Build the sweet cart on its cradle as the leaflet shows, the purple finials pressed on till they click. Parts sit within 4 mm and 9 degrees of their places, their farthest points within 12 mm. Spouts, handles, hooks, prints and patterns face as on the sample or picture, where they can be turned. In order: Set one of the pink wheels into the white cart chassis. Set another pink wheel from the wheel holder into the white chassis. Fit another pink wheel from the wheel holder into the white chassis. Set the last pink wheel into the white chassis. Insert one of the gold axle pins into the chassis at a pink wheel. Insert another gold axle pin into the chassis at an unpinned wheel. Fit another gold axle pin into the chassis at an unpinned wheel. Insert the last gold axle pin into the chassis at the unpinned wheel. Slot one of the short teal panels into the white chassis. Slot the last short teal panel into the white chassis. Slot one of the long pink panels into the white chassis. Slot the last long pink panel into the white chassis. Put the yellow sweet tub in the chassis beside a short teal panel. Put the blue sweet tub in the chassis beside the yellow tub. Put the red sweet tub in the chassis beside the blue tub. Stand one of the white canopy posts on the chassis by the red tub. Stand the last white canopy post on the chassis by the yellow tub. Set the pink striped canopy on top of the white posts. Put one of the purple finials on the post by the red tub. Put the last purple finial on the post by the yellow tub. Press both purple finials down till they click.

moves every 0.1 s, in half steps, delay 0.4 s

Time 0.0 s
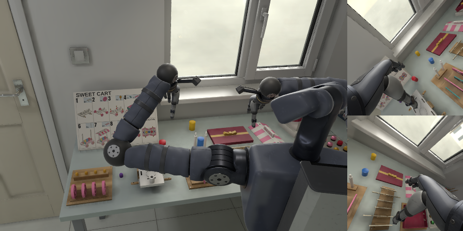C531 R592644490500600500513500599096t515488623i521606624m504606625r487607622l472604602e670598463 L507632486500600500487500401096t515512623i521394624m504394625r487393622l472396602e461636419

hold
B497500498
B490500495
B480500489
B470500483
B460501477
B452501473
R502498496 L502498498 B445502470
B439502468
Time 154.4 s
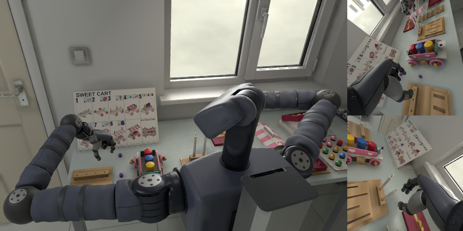C531 R552673504496600503419494559029t515525624i523569625m506569625r490540566l479539559e650611466 L436674460501600501433501426031t515485624i515421625m506457574r490460566l479461559e409638367

R476516474500500500500e477500517
R479514477
R489508487
hold
hold
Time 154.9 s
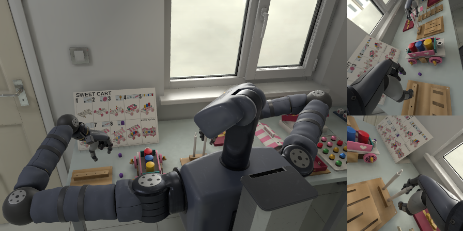C531 R548684500495600505429493570029t515525624i523569625m506569625r490540566l479539559e645614471 L434674459500600500433500426031t515485624i515421625m506457574r490460566l479461559e409638366

hold
Rt500505500i500495500m500495500 Lt500492500i500508500
Lt500488500i500512500
Ri500495500m500495500 Li500512500
Rt500504500i500495500m500495500 Lt499500500i500501500
Rt500503500i500495500m500495500 Lt500496499i500506499m500500499r500500499l500499499
Rt500503500i500495500m500494500 Lt500498500i500503500m500500501r500501500l501500500
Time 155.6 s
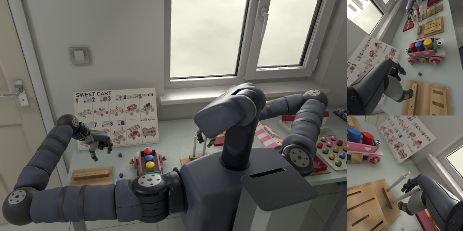C531 R546686498495600505428493569028t515525624i523568625m506568625r490540566l479539559e643614473 L434674459500600500433500426029t515484624i515423625m506457574r490460566l479461559e409638366

Rt499504500i500494500m500494500 Lr500501500
Ri500495500m500494500 Lt500498501m500500501r500500501
Rt500504500i500494500m500494500 Lt500498500i500503499
Rt500504500i500494500m500494500 Lt501492498i501509497m500500497r500499498l500499498
Rt501504499i500498499m500498499r500500499 Lt500498499i500502499m500500499r500500499l500499500
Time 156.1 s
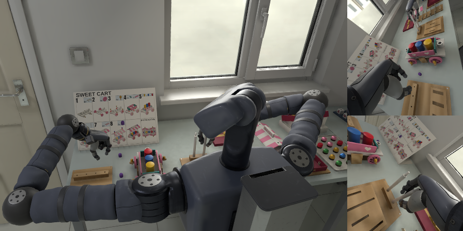C531 R546686498495600505428493569013t516532624i523560626m506560626r490540566l479539559e643614473 L434674459500600500433500426013t515473624i516435625m506457574r490460566l478461559e409638366

Rt501509497i499496498m499497498r500500497l500501498 Lt500494499i500504499m500500498r500500498l500500499
Rt501514495i498495497m499496496l501500497 Lt500492498i501507498m500500497r500500497l500500498
R500498500r500500497l501501497 L502500502t501490497i502510497
R500482500t501511497i498493498m500495498r500500497l501501498 L507500508502500494500t500506501i499493502m500500502r500500502l500500502
R498466500t501509497r500500497l501501498 L515500519503500486500t499509503m500500502r500500502l500500502
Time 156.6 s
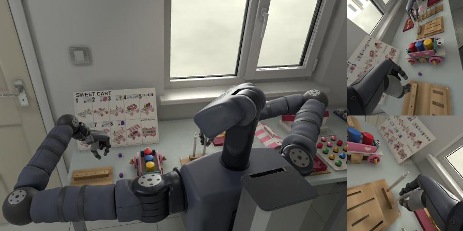C531 R546686498495600505428493569005t515534625i524554626m507553626r490540566l479539559e643614473 L434674459500600500433500426004t516468623i516441623m507457573r490460565l479461558e409638366

R496458502i499492497r500500497l500500498 L522500529505498480500r500500502
R488456507500496500500r500500497l500500498 L528500538507496476500m500500502r500500501l500500501
R467456522500492500500 L532500540508496472500
R444458537500490500500i498494498m500496498r500501497l500501498 L533502542508496472500
R423462545500486500500e430466526 L531502544508494472500
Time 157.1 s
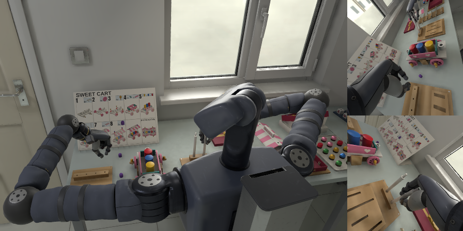C531 R546682498495600505428493569003t515536624i524555626m506553625r490540561l479540555e643613472 L436674461505600501433504426004t516467623i516439625m507457573r490460565l478461559e409638367

R415468551500484500500 L531502544508492470500
R411472548500486500500t501511497r499501499l500501499 L533502542508492470500
R409474540500486500500t501512496i498493497m499495497l500501499 L533502542508492472500e503514522
R404474524502484502500t501513496i498492497m499494497r499501499 L534502540508492474500
R401472506502484502500t501514496r500502499 L528500536507492476500
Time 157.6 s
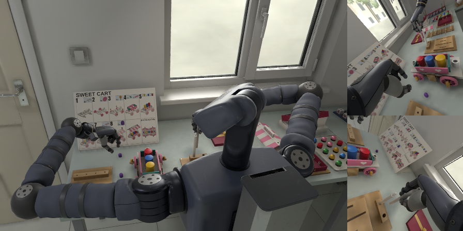C531 R535671505495600504423493564002t515536624i524554626m506553625r491541557l479541552e633605475 L445674473529595508439525425009t515471625i515435625m507457574r490460566l478461560e409642374

R405470484500486500500e417492509 L522502525505494482500
R408470464500486500500t500511497m500495498e422486501 L515502517503496488500
R413472448502486502500t500509497i498493497e430484496 L507500508
R420478439502486502500t500508497m500495498e434488494 L502500502500498498500
R424482435500486500500e436490492
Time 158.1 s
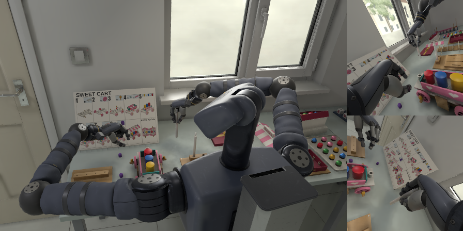C531 R509664513494600504415493552001t515537624i524554626m506553625r490542556l478542551e610605482 L455674484551585517453543423009t515471625i515435625m507457575r490460566l478461560e410647380

R430492437500486500500t500509497i498494498m500496498e439494490
R447508455500488502500
R468522472500492502500
R487532487 L502498500
R496534496
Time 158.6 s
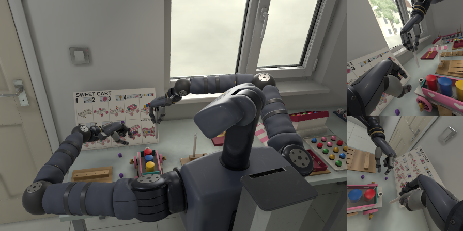C531 R486657500494600503408494540002t515536624i524553625m506553625r490543556l478542551e590601481 L457674487555581519458547422009t515471625i515435625m507457575r490460566l478461560e410648382

R500522500
hold
R502500500
hold
hold
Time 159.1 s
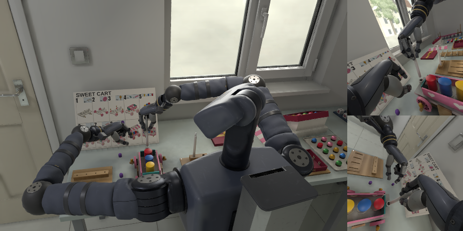C531 R477663493493600503406493534002t515536624i524553626m506553625r490543556l478542551e583603481 L457674486555581519458547422009t515471625i515435625m507457575r490460566l478461560e410648382

hold
R498504500500500498500
R498508500
R500514500
R500516500
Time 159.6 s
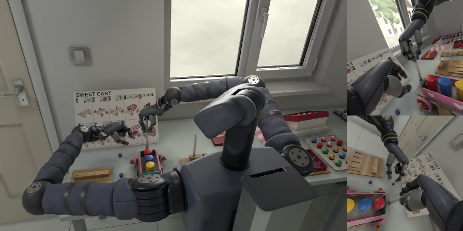C531 R477664493493600502406493534002t515536624i524553626m506553625r490543556l478542551e583604481 L457674486555581519458547422009t515471625i515435625m507457575r490460566l478461560e410648382

R502512500
hold
hold
R500502500
Rt500511497i498493497 L502500498
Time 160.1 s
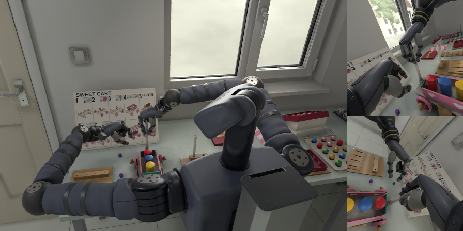C531 R477667493494600502406493534002t515536624i524553626m506553625r490543556l478542551e582605481 L457674486555581519458547422009t515471625i515435625m507457575r490460566l478461560e410648382

Rt500512496i498492497m500495498 L515500483
Rt500514495m500494497 L528500464
L547500447
L560498440502500500500
L569498450
L572500468
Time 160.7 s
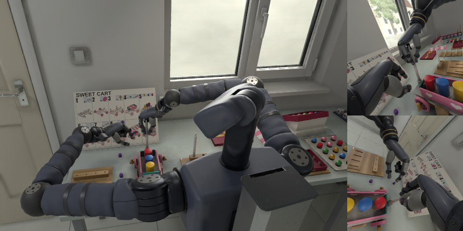C531 R477667493494600502406493534001t515536624i524553626m506553625r490543556l478542551e582605481 L459674484555581519458547422009t515471625i515435625m507457575r490460566l478461560e410648380

L567508490
L556516504
L534524506
L514528503e501502512
Ri498491496 L502530500e500502502
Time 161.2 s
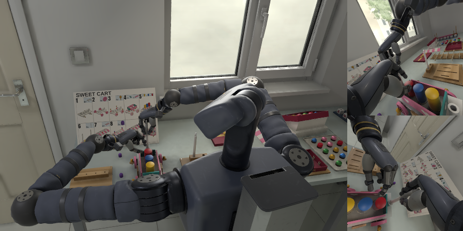C531 R477667493494600503406493534001t515537624i524553626m506553626r490543556l478542551e582605481 L476674472555581520458547423009t515471625i515435625m507457575r490460566l478461560e409645371

L500524500
L500516500
Lt499504501
Lt498507501
Lt498508501
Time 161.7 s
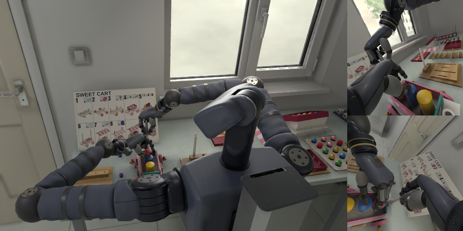C531 R477667493494600503406493534001t515537624i524553625m506553625r490543556l478542551e582605481 L482680473555581520458548423007t516468624i515435625m507457575r490460566l478461560e410647375

R500502502 Lt497509501
R500514502 Lt497510502
R500526502500500498500 Lt497511502
R500534500e492504499 Lt496511502
R500540500 Lt496512502
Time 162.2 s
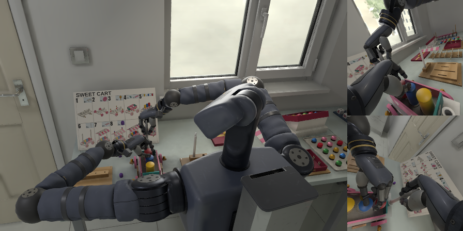C531 R477667492494600503406493534001t515537624i525553625m506553625r490543556l478542551e582605481 L482681473555581520458548423005t517466623i515435625m507457575r490460566l478461560e410648375

R500540500 Lt496512503
R500538502 Lt496513503
R500536502 Lt496514503
R500536500500500496500
R500536500 Lt496515502
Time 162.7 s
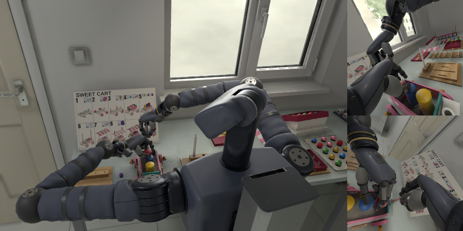C531 R477672493494600503406494534001t515537624i525552625m506553625r490543556l478542551e581606482 L482681473555581520458548423006t516467623i515435625m507457575r490460566l478461560e410648375

R500534502
R500526502 Lt496516502
Rt504513496i497492497m500495498
Lt496517502
hold
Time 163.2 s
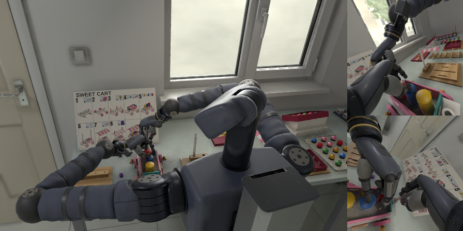C531 R477678493495600504406494534000t513537624i525552625m506553625r490543556l478542551e580609482 L482681473555581520458548423006t515468624i515435625m507457575r490460566l478461560e410647375

Rt504512496i497493497m500496498 Lt496518502
R500512502t504509498i498494498m500497499
R500504502t504508498i498495498 Lt496519502
R498500502t504507498i498496498m500497499
R500496502t503506499r500500501 Lt496520502
R500488502t503505499i499496499m500498499l500499501
R498484502t503504499i499497499r500499502l501499502 Lt495520501
R498486500r500499503
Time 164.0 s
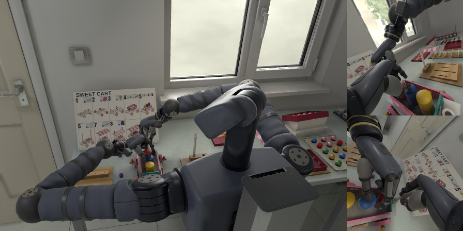C531 R477678493496600504406495534001t513536624i524553625m506553625r490543556l478542551e580609482 L482681473555581520458548423007t516468624i515435625m507457575r490460566l478461560e410648375

Rt501505499l501499502 Lt494521501
R498496500
Rm500498499 Lt494519502
Rt500505498
hold
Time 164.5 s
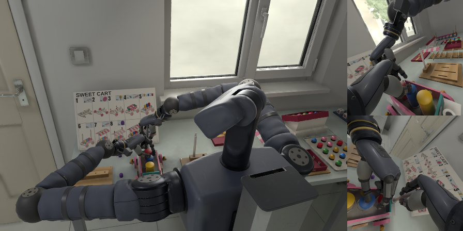C531 R477676493496600503406495534004t516535625i524554626m506554626r490542559l479541553e580608482 L482680473555581520458548423009t516470624i515435625m507457575r490460566l478461560e410647375

Lt493518502
hold
hold
hold
Rt500505499r500500501l500500501 Lt493518501
Rt500502500i500498500m500499500
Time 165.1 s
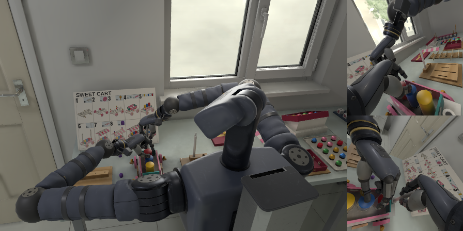C531 R477676493496600503406495534004t516535624i524554626m506553626r490542560l479540554e580608482 L482680473555581520458548423010t516471624i515435625m507457575r490460566l478461560e410647375

R500500502500498500500t500499500i500501500m500501500r500500499l500500499
Rt500498500i500502500m500502500r500500499l500500499 Lt493517501
Rt500497500i500503500m500503500
Rt500496500i500504500m500504500
Rt500492500i500510500m500511500r500500502l500500502 Lt493517501
Rt500493500i500511500m500512500l500500503
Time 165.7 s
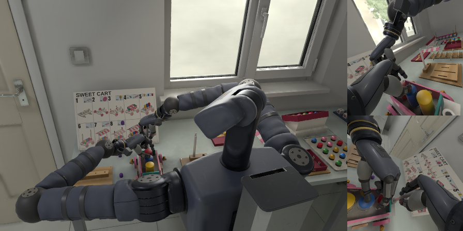C531 R477676493496600503406495533005t515534625i524555626m506554626r490542560l479540555e580608482 L482680473555581520458548423010t515471625i515435625m507457575r490460566l478461560e410647375

R500502502498502500500
Rr500500502 Lt493516501
R500500504l500500502
R505492518m500500499r500500502
R512484535i500500499r500500502e514494501
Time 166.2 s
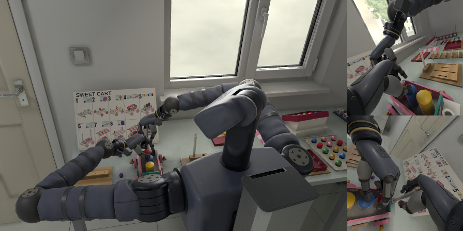C531 R477675493496600503406495533023t515527625i524564626m506564626r490542561l478540555e580609482 L482680473555581520458548423010t515471625i515435625m507457575r490460566l478461560e410647375

R523482542t500501500l501500501e524496504 Lt493516501
R537480542500502500500r500500502
R564482534500506500500r500499501
R589484526500506500500l500499501
R603486521500506500500r500499501e600480496
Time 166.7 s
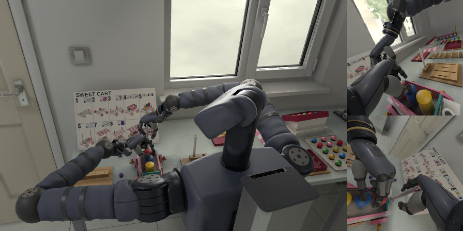C531 R479674496496600503406495534029t515525625i524568626m506568625r490542563l478540558e582608483 L482680473555581520458548423009t515471624i515435625m507457575r490460566l478461560e410647375

R607490517500508500500
R608492511500508500500 Lt493515501
R608496509498508500500
R608502507498508500500e604506474
R604516503498506500500e598510470 Lt493515501
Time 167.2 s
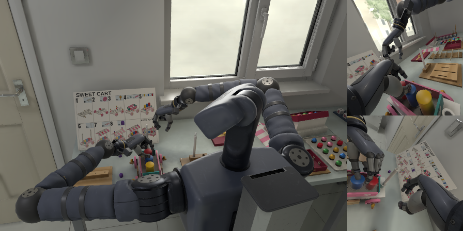C531 R498669504495600503408494538028t515526625i524568625m506568625r490541565l479539559e600606483 L482680473555581520458548423010t515471624i515435625m507457575r490460566l478461560e410647375

R590536498500506500500e584520473
R571554490500506500500e563528480 Lt493514501
R539564486498506500500e535528492
R513564483498504500500e510524503
R493546478
